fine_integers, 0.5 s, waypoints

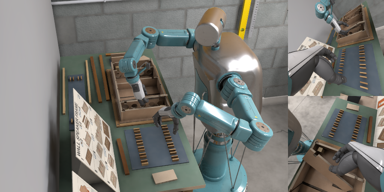R 450 14 105, -44 -50 -75, 9 80 -59, 22, tips 15 28 124, 21 65 125, 4 65 126. L 420 330 173, 0 0 -100, -64 77 0, 65, tips 15 -7 125, 21 -87 125, 4 -87 125. Base. Camera 732 1405 1197, -15 -78 -61, -98 19 1
44973,1413,10505,-3175,-25947,8189,2178,1541,2836,12441,2067,6508,12523,411,6519,12561,41972,33007,17310,-10764,29507,-59,6535,1515,-683,12474,2079,-8692,12541,417,-8745,12550,0,0,0

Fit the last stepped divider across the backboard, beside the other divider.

43622,-255,8501,-3179,-25948,8169,2138,1528,2890,12396,2064,6514,12521,414,6525,12558,41997,32965,17335,-10754,29509,-56,6543,1520,-675,12473,2074,-8714,12540,433,-8723,12562,-1,-8,0
